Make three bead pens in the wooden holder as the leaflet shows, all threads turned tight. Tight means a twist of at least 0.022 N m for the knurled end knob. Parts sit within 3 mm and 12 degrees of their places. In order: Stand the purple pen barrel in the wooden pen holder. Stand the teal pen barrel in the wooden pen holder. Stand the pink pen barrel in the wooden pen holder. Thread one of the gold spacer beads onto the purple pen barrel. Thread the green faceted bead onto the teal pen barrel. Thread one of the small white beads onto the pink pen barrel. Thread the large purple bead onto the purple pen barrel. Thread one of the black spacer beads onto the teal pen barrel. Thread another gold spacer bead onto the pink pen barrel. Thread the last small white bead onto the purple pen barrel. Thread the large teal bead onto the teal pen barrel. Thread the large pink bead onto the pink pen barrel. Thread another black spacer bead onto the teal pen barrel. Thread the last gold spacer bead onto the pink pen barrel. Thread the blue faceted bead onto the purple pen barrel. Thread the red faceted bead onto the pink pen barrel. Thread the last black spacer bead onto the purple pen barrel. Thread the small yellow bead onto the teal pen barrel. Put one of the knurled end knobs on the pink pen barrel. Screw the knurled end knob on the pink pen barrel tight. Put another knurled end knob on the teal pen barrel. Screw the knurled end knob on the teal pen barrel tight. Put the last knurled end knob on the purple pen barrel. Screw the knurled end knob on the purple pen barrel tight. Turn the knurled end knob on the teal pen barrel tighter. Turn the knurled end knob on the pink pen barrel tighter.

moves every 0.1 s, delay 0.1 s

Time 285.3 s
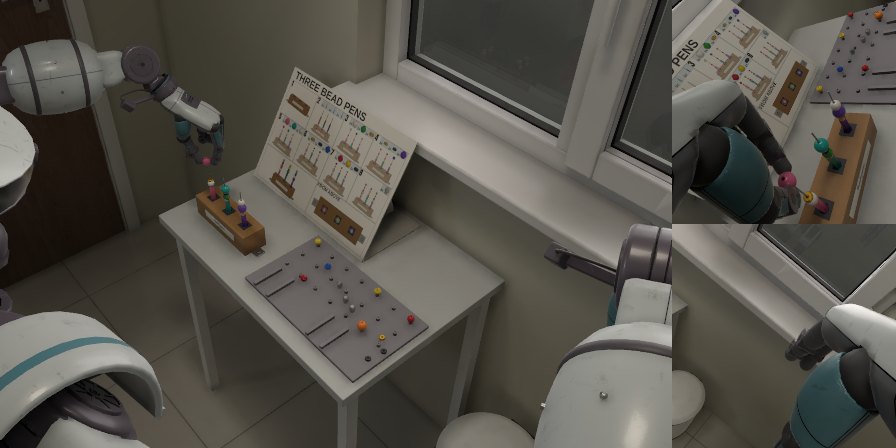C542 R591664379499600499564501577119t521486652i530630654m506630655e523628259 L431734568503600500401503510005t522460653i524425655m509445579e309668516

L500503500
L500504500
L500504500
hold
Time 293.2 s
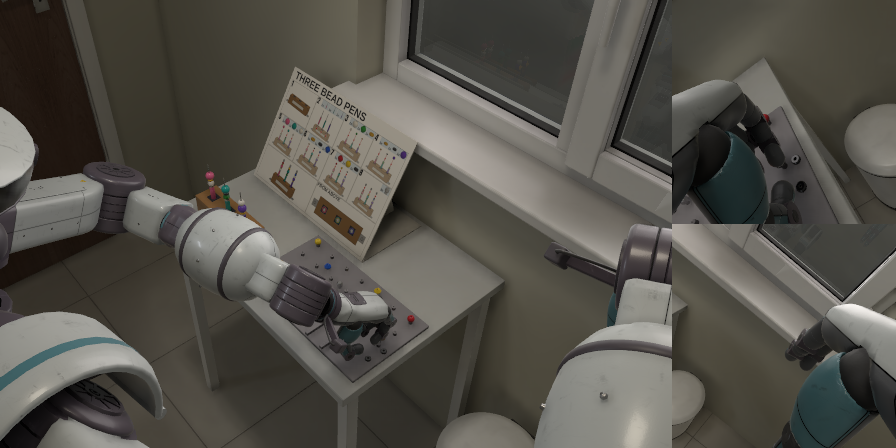C542 R591664379499600499564501577119t521486652i530630654m506630655e523629259 L519766459505600504421506439007t524461633i527423636m508445593e398710504

L503517499
L502516500
L501515500e500504497
L500513500
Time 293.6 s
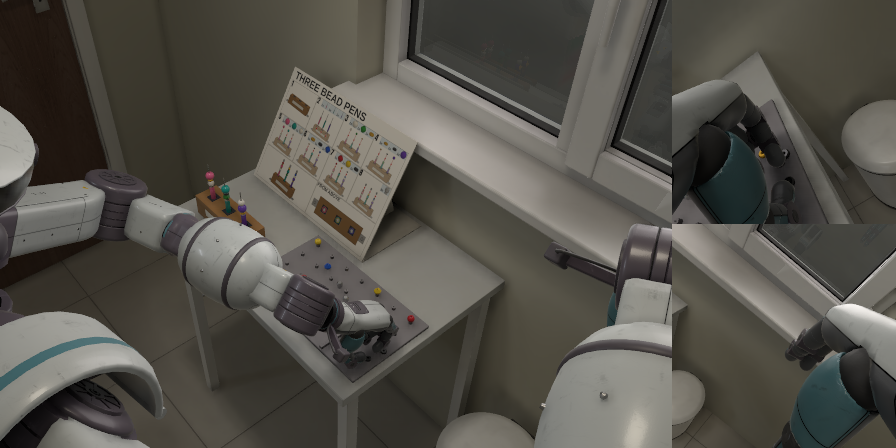C542 R591664379499600499564501577119t521486652i530630654m506630655e523629259 L520773458505600503421506439007t524461633i527423636m508445593e398713502

L500508501
hold
L500500500
hold
Lt500498500i500502500
Lt500495500i500505500
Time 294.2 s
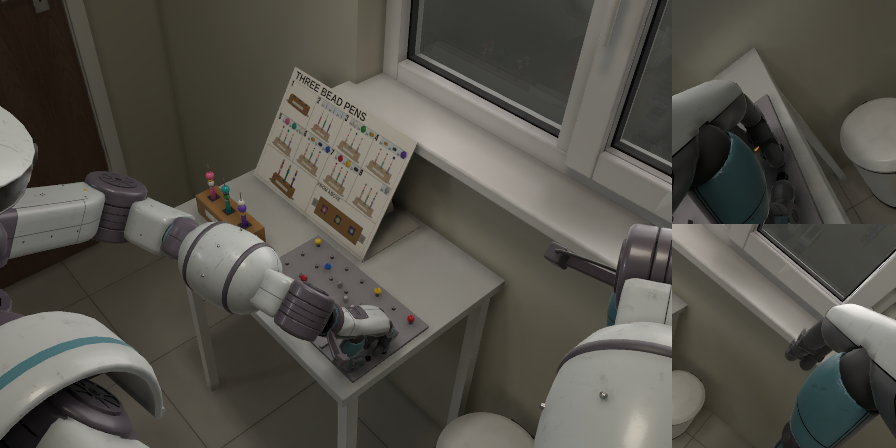C542 R591664379499600499564501577119t521486652i530630654m506630655e523628259 L520775458505600504421506439006t524461633i527423636m508445593e398714501

Li500505500
Lt500496500i501505500
Lt500497500i501505500
Lt500497500i501505500
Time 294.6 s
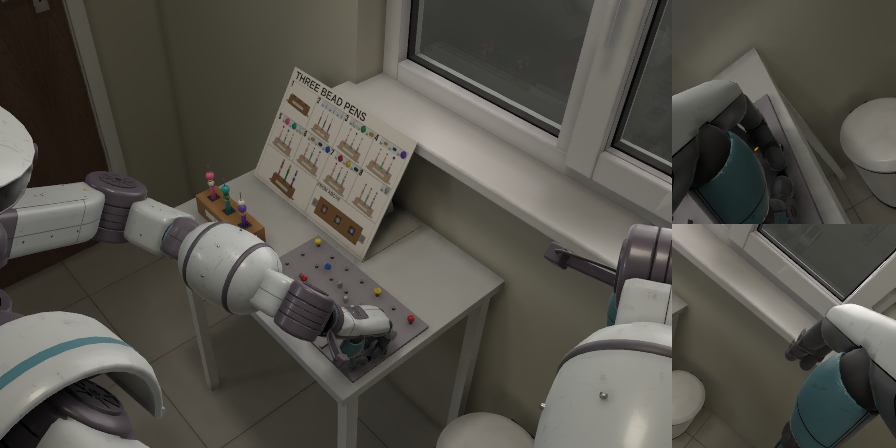C542 R591664379499600499564501577119t521486652i530630654m506630655e523628259 L520775458505600504421506439000t524456633i527428636m508445593e398714501

L500501500t500501499i500501499
Lt500499498i500502498m500500498
Lt500497497i500504497m500501496
Li500503498
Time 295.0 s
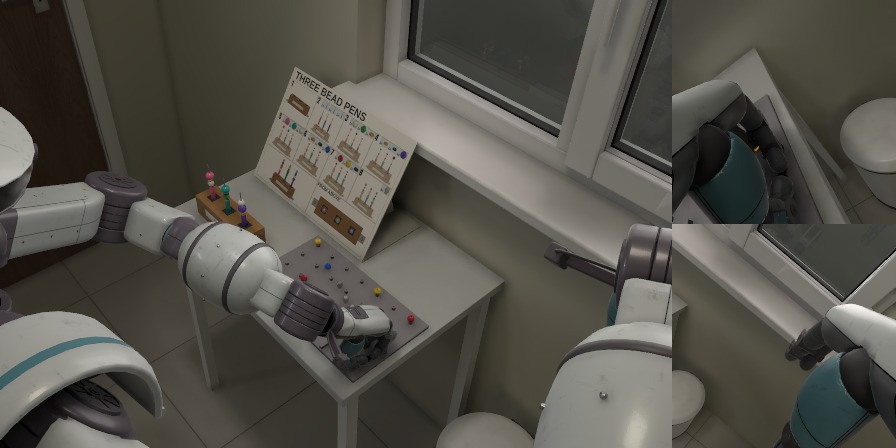C542 R591664379499600499564501577119t521486652i530630654m506630655e523628259 L520776458505600504421506439000t524456633i527429635m508445593e398714501

Li501504499m500500496
Lm500500496
Lm500500496
L500500500m500500496
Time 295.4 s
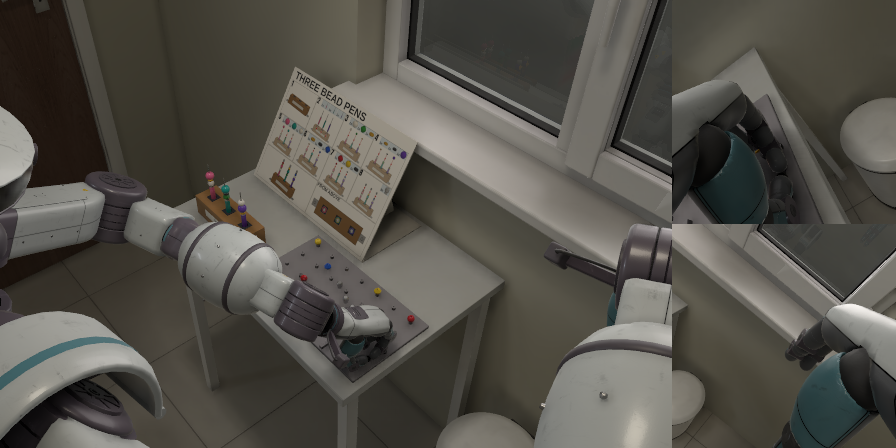C542 R591664379499600499564501577119t521486652i530630654m506630655e523628259 L520776458505600504421506439000t524456633i527429636m509446587e398714501

L500496500
L500491500i500504498m500500496
L500486500
L499483502
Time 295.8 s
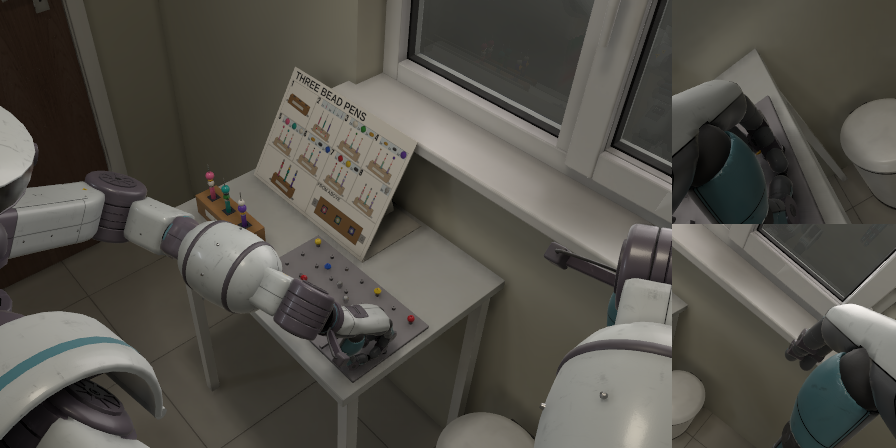C542 R591664379499600499564501577119t521486652i530630654m506630655e523628259 L520774458505600503421506439000t524456633i527430636m509446583e398714501

L491479512t501497499m500499498e491487512
L481476524e479482519
L472477535e465481523
L467480540e458482523
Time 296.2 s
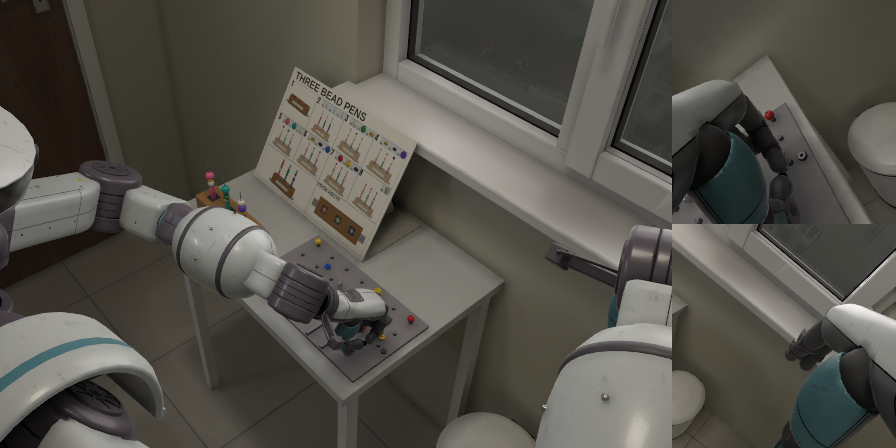C542 R591664379499600499564501577119t521486652i530630654m506630655e523628259 L517766463505600504421506439000t524456633i527430636m509445580e394709506

L465482543e454481522
L465483543e453481520
L466482543e453480517
L466483543500501501500e452479515
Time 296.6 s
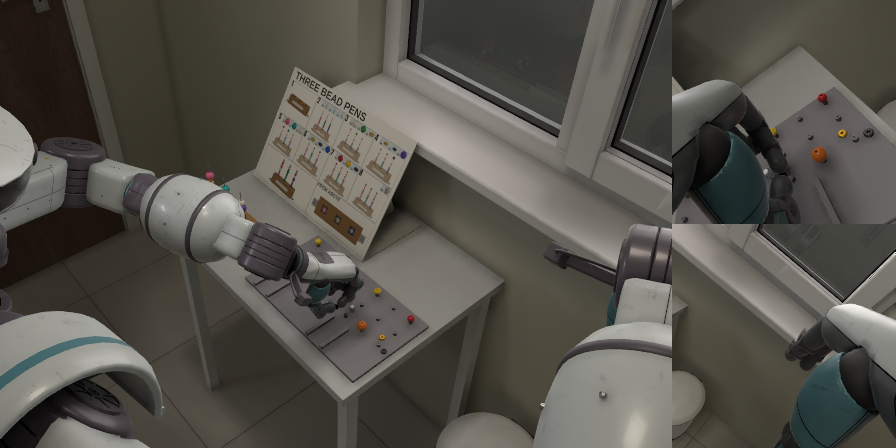C542 R591664379499600499564501577119t521486652i530630654m506630655e523628259 L503758480505600504421507439000t525456633i527430636m509445580e376701515

L466483543e451478513
L465483543e452478510
L465483543e453478508
L466483543499500500500e453478505
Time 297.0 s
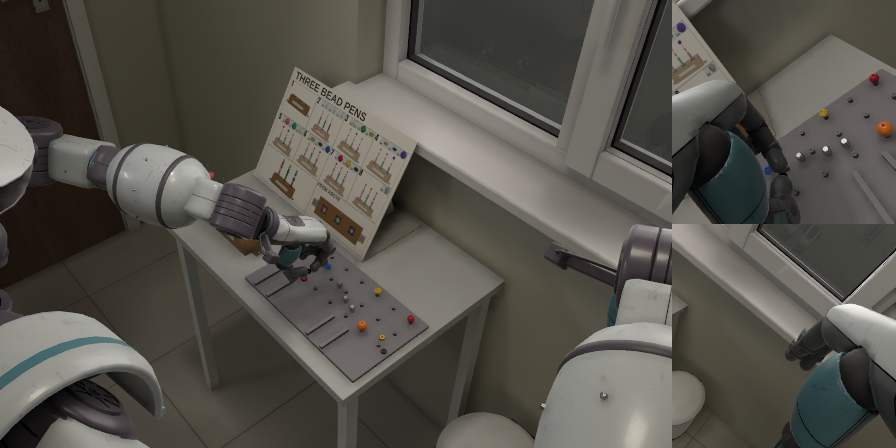C542 R591664379499600499564501577119t521486652i530630654m506630655e523628259 L489751497505600504420506440000t525456633i527430636m509445580e357693520

L466483543e454478503
L466482543500501500500e455477501
L465483543e457478499
L465483543e459479497
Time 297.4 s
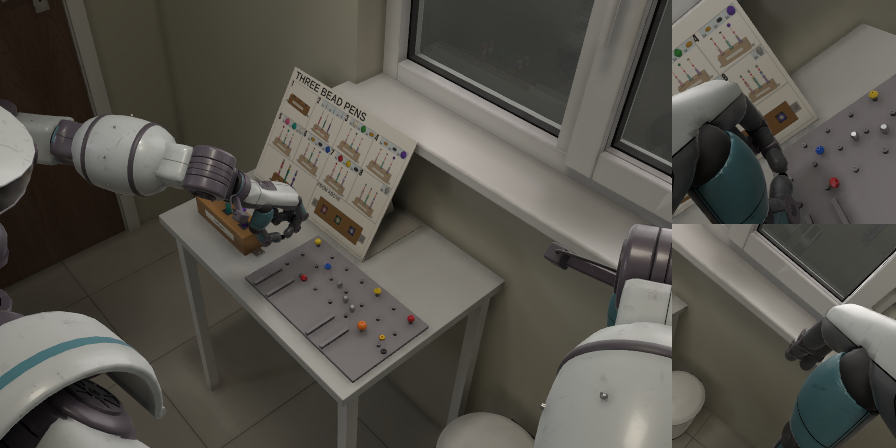C542 R591664379499600499564501577119t521486652i530630654m506630655e523628259 L477745513505600503420506440000t525456633i527430636m509445580e338684521

L466483543e461480495
L466483543e463481494
L465484544499500500500e464483492
L464487544e468483492
